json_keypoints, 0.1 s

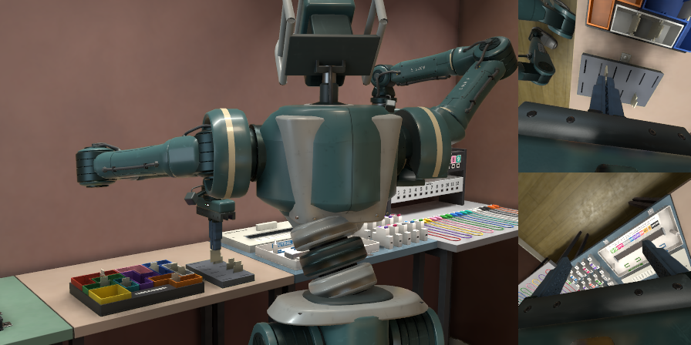R 385 -288 317, 0 0 -100, 0 100 0, 110. L 344 181 100, 1 0 -100, 92 39 1, 1. Base. Camera -1175 444 516, 96 -24 -15, -24 -97 0
{"right": {"points": [385.0, -288.0, 436.5, 385.0, -352.9, 316.5, 385.0, -222.9, 316.6]}, "left": {"points": [343.2, 180.0, 219.6, 353.7, 184.7, 99.7, 334.1, 176.4, 99.6]}, "base": [0.0, 0.0, 0.000]}

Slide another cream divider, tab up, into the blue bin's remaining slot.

{"right": {"points": [385.0, -287.6, 436.6, 385.0, -352.6, 316.6, 385.0, -222.6, 316.7]}, "left": {"points": [347.5, 221.4, 226.0, 357.3, 225.9, 106.1, 338.6, 217.9, 106.0]}}
